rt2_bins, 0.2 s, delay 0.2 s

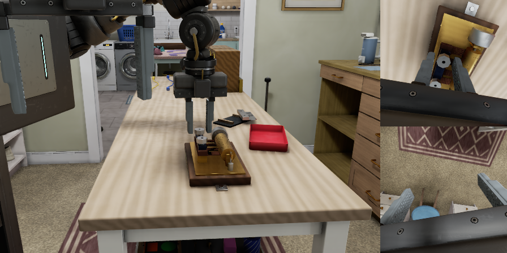R 500 -291 240, 0 0 -100, 71 71 0, 110. L 499 118 81, 0 0 -100, 91 42 0, 31. Camera 700 -572 307, -29 91 -30, 95 31 0

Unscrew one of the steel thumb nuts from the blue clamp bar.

0 128 128 128 128 128 128 0 128 128 128 128 128 48 183
